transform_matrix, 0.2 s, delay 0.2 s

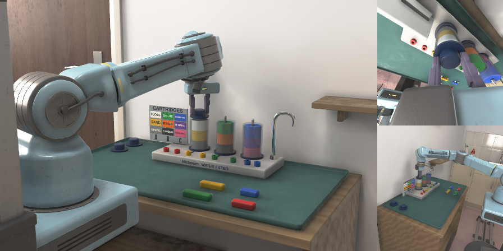R 731 83 161, 1 1 -100, 74 -68 0, 35. Base. Camera -558 -664 445, 84 50 -22, 51 -86 0
matrix: 0.676 0.737 0.007 0.731 0.737 -0.676 0.011 0.083 0.012 -0.002 -1.000 0.161; gripper: 0.035
base: 0.000 0.000 0.000

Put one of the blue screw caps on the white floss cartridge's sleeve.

matrix: 0.711 0.703 0.005 0.732 0.703 -0.711 0.006 0.084 0.008 -0.001 -1.000 0.158; gripper: 0.029
